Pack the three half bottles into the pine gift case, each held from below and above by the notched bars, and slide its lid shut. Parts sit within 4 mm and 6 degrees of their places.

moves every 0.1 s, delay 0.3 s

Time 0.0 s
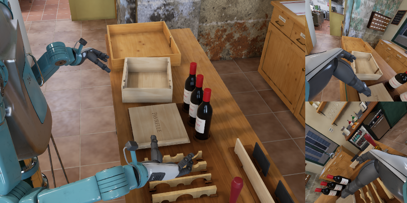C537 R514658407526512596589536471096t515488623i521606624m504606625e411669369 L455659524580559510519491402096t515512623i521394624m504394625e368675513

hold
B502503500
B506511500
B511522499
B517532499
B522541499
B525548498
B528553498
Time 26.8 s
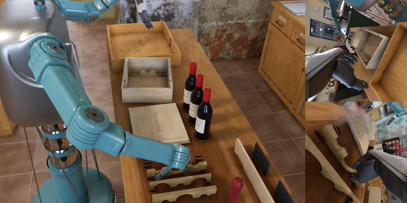C537 R530717441542591507483500598008t515536624i522559625m504559625e457637406 L497666639547588500501500600074t515497625i521409625m504408625e419654644

R488470532
R485475542
R483478546
R483479547
R484482548501501501500
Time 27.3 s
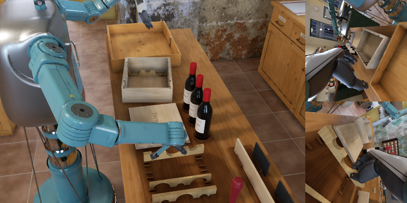C537 R527701451542590507483500599008t515536624i522559625m504559625e452631402 L497666639547588500501500600074t515497625i521409625m504408625e419654644

R486485550501502501500
R487490552500503501500
R489494553500503500500e522505514
R490498554501504500500
R490499554501504500500t503514495m500494497
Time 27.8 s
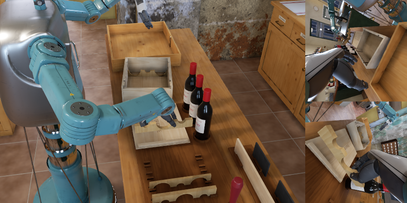C537 R519692476542591506485500599008t515536624i522559625m504559626e453630402 L497666639547588500501500600074t515497625i521409625m504408625e419654644

R490499554500504501500
R491498553500505500500
R491499553500505500500
R490499554501505500500e529514540
R490499554501504500500e527513544
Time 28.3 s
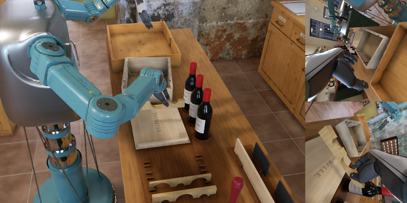C537 R513690505542591503492500600008t516536624i522559625m504558625e468635413 L497666639547588500501500600074t515497625i521409625m504408625e419654644

R489499553500503500500e524513547
R487500552500502500500e520513549
R487501552e516512550
R487502551e512511550
R488504548e508510548
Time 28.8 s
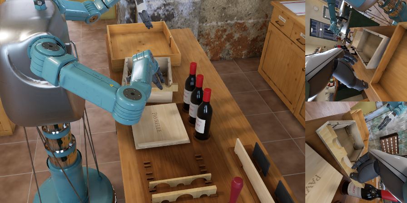C537 R508690534542591500499500600008t516536624i522559625m504558625e483642435 L497666639547588500501500600074t515497625i521409625m504408625e419654644

R492508538e504509538
R496510526
R499507513
hold
hold
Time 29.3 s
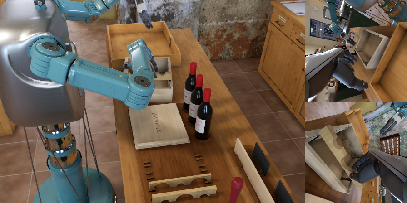C537 R503693558542591500499500600008t516536624i522559625m504558625e489648460 L497666639547588500501500600074t515497625i521409625m504408625e419654644

hold
hold
R500501501498500501500
R500502502496499502500t501514495i498489496
R501501502496498502500
R500502502497498502500
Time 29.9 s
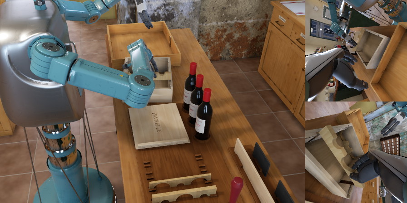C537 R503694560542591500499500600008t516536624i522559625m504558625e489649463 L497666639547588500501500600074t515497625i521409625m504408625e419654644

R500505501
R500507500499500501500
R500509500
R500508500
R500505500
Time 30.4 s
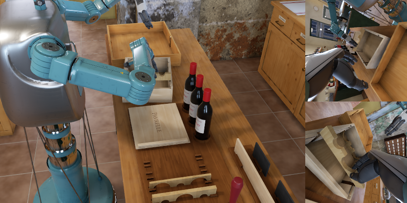C537 R503695561540592496497505600008t515535624i520559625m504558625e489648466 L497666639547588500501500600074t515497625i521409625m504408625e419654644

hold
hold
hold
R500509500
R500517500499500500500
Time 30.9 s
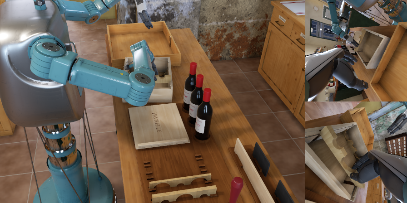C537 R503698560539592496497506600008t515535624i520559625m504558625e489649467 L497666639547588500501500600074t515497625i521409625m504408625e419654644

R500521501497500500500
R500521501495500500500
R500521501495500499500
R500520501495500500500
R499519501495500500500t500514495
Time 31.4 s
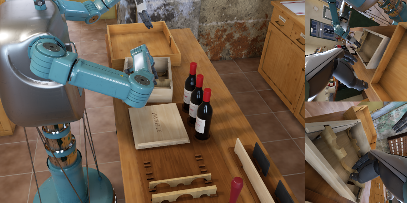C537 R503705561539592493497509600008t515535624i520558625m504558625e488652468 L497666639547588500501500600074t515497625i521409625m504408625e419654644

R500518500496500500500
R500515500
R500511500
R500507499
hold
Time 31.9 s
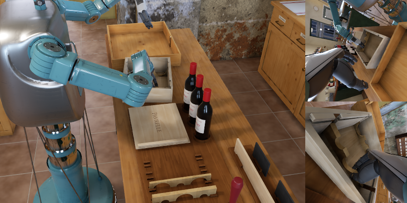C537 R503715561539591485497517599008t515535624i520558625m504558625e486655473 L497666639547588500501500600074t515497625i521409625m504408625e419654644

hold
R500500500t500508498i500495498m500498499
Rt501500500i500499500m500499500
R500499500t500499500i500501500m500501500
Rt500499500i500502500m500502500
Rt500499500i500502500m500503500
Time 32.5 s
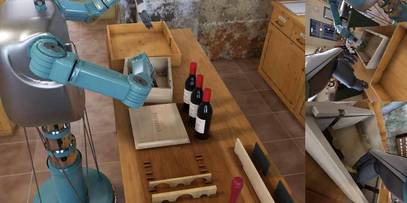C537 R503718561539591486497517599009t515535624i520559625m504558625e485657473 L497666639547588500501500600074t515497625i521409625m504408625e419654644

Rt500498500i500503500m500503500
Rt500497500
hold
R499498500i500501500m500502500
R496489501t500493500i501507500m500508500e503492501
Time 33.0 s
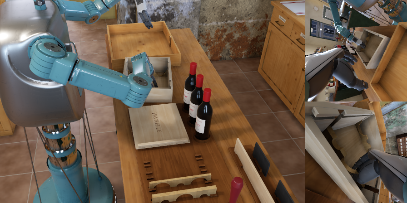C537 R503717561539591485497517598015t515532624i520562625m504561625e485657473 L497666639547588500501500600074t515497625i521409625m504408625e419654644

R493477503t500488500i501512500m500513501
R492467504t500484500i501517500m500517501
R492460502t500482500i500518500m500518500
R495454497500500499500t500483500i500517500m500517500
R499454488501499498500
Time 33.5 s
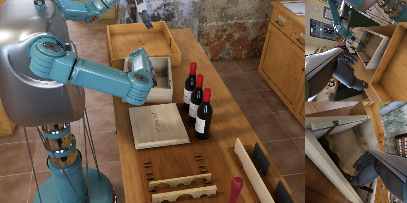C537 R501711562539591485497517599035t515522625i521572625m504572625e486654473 L497666639547588500501500600074t515497625i521409625m504408625e419654644

R506465472502496495500
R512477457504494492500
R516486449505493491500e495489437
R517491446505493491500
R516493446504493491500
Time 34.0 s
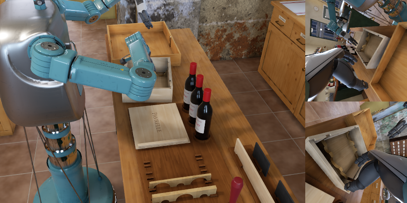C537 R501690554545589490494515599073t515503625i521591626m504591626e490644467 L497666639547588499501500600074t515497625i521409625m504408625e419654644

R516493446504494490500
R517492446505494490500
R517493446505493491500
R517493446505493491500
R517493447505493491500
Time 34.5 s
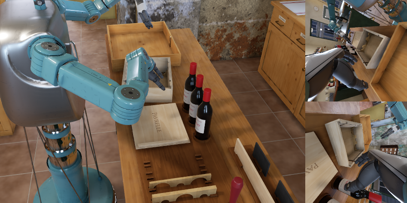C537 R510684526561579504484507598074t515503625i521591625m504591626e482639432 L497666639547588499501500600074t515497625i521409625m504408625e419654644

R515494452504494491500
R514494457504495492500
R513496462503495493500
R514497465503495493500
R513499468503495493500
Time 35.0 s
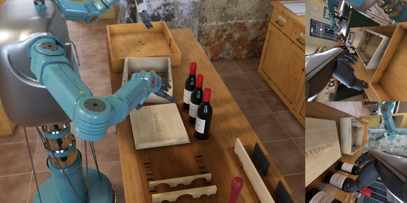C537 R518680499571567519472502596074t515503625i521591625m504591626e461631407 L497666639547588499501500600074t515497625i521409625m504408625e419654644

R515502470503496494500
R521513477503496495500
R527524485502497495500
R524528496501498497500
R517524503
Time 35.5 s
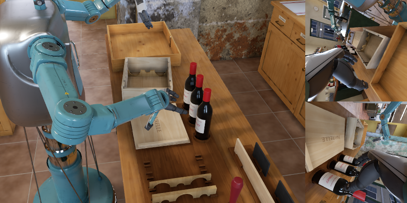C537 R526679481577558528465500594074t515503625i521591625m504591626e449627400 L497666639547588499501500600074t515497625i521409625m504408625e419654644

R508514504
hold
R500500500
hold
R502501501
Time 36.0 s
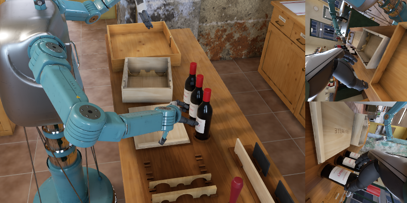C537 R535690480578555531463500593074t515503625i521591625m504591626e456634404 L497666639547588500501500600074t515497625i521409625m504408625e419654644

R508506503e505510505
R515510506e509516509
R518513507e512518512
R517512507e511516512
R515511507e510516512
R515510507e509516513
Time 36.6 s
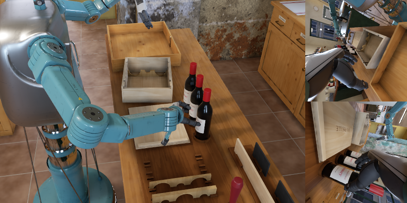C537 R539693481578555531463500593074t515503625i521591625m504591626e458638406 L497666639547588500501500600074t515497625i521409625m504408625e419654644

R515511506e508516513
R514510505e507515512
R508506503
hold
hold
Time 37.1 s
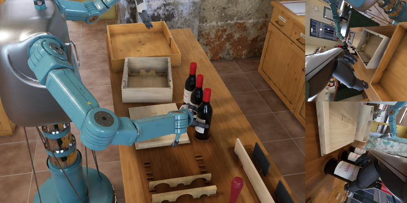C537 R547699485578555531463500593074t515503625i521591625m504591626e464646413 L497665639547588500501500600074t515497625i521409625m504408625e419654644

R500500500
Rt500502500i500498500m500497500
Rt500504500i500496500m500495500
Ri500495500
Rt500504500i500495500m500495500
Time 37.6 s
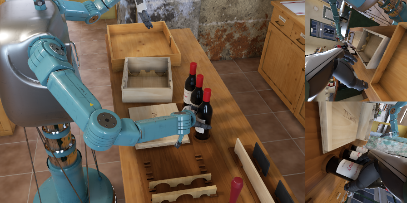C537 R549700486578555531463500593074t515503625i521591625m504591626e465649415 L497666639547588500501500600074t515497625i521409625m504408625e420654644

Rt500504500i500495500m500495500
Rt500504500i500495500m500495500
Rt500504500i500495500m500500499
Rt500504500i500501500m500501500
Rt500504500
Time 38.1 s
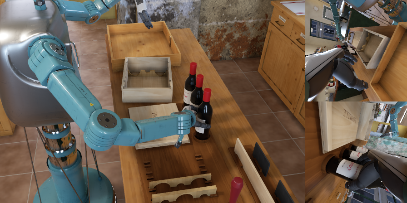C537 R549700486578555531463500593061t515508625i521585625m504584626e465649415 L497666639547588500501500600074t515497625i521409625m504408625e420654644

Rt500504500
Rt500504500
Rt500506500i500495500m500497500
Rt501521497i500484499m500491499
Rt503535491i499475496m501486497
Rt503539488i499474495m501486496
Rt504540487i499472494m501484496
hold
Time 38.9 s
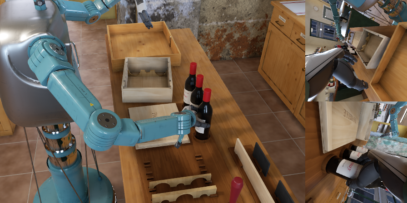C537 R549700486578555531463500593054t515514625i521583626m504584626e465649415 L497666639547588500501500600074t515497625i521409625m504408625e420654644

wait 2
R500489500
R499477500
R496465500501502501500
R489462500501504503500
R479464500502507507500t500540487m500485497
R471469501503510510500
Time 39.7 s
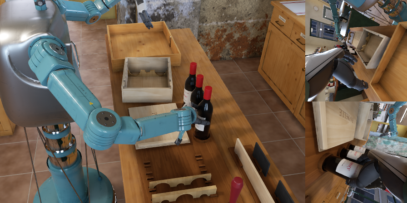C537 R549695486578555531463500593053t518515624i522583625m505583625e465646414 L497666639547588500501500600074t515497625i521409625m504408625e420654644

R469475505503512512500
R471479509504513513500
R474485513504513513500
R477489515504512513500
R479491519504512513500
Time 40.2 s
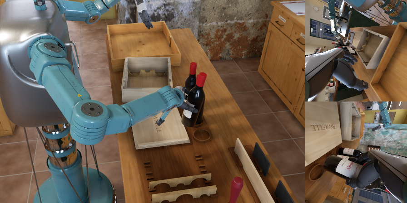C537 R536680487572566520480492598053t518515624i521583625m504583625e459633406 L497666639547588500501500600074t515497625i521409625m504408625e420654644

R481493523504513513500t499540487e510499507
R482496526504513513500e514501510
R484497527504513513500
R484499528503514513500
R484499529503514513500
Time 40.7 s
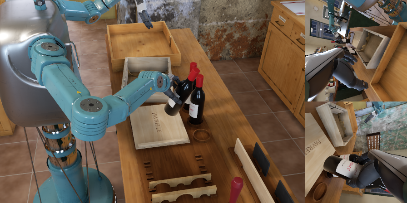C537 R525676496558581510506484599053t516515624i521582625m504583625e459630406 L497666639547588500501500600074t515497625i521409625m504408625e419654644

R485499529504513513500
R485499528504513513500
R484499528504513513500
R484499528504513513500
R485499528503513513500
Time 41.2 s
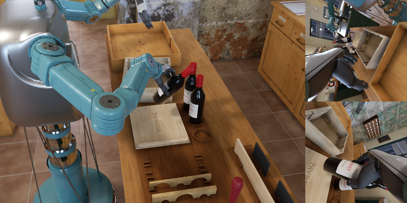C537 R516677511539592503534483593053t515515624i521582625m504583626e470634415 L497666639547588500501500600074t515497625i521409625m504408625e419654644

R485499528503513513500
R485499528504513513500e517504531
R485500528504513513500e515504531
R486500527503513513500e513505532
R485500527503513513500t504540487e511506532
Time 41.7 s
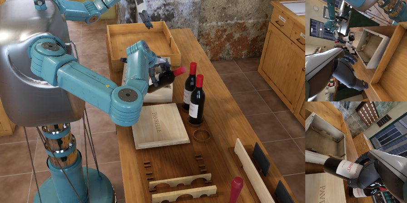C537 R507678526516599503559489580053t514515624i521582625m504583626e481639430 L497666639547588500501500600074t515497625i521409625m504408625e419654644

R485500527503513513500e509507531
R485500527504513513500e507508531
R485500527504513513500e506507530
R485500527503513513500e505505530
R486500527503513512500t506540487
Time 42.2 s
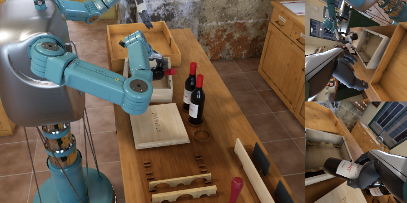C537 R499679541492599507578501563053t513515624i521582625m504583626e487642447 L497666639547588500501500600074t515497625i521409625m504408625e419654644

R485500527504513512500
R485501526504513513500
R485500526504513513500
R485501526503513513500
R485501526503513513500
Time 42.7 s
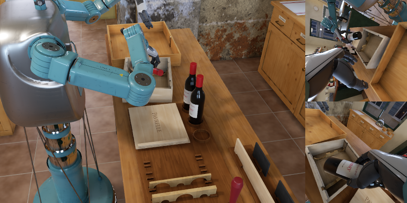C537 R490680556472594518588518543053t514515624i521582625m504583626e489646463 L497666639547588500501500600074t515497625i521409625m504408625e419654644

R486503526504513513500
R489504525504513513500
R491507523503513513500
R494509523504513512500e492509517
R496512522504513512500e491510515
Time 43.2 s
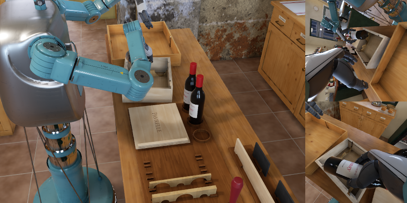C537 R483681569457585531590537525053t514515624i521582625m504583626e487652477 L497666639547588500501500600074t515497625i521409625m504408625e419654644

R499514521504513513500e491512514
R500513518503512512500
R500510514502510509500
R500505509502506505500
hold
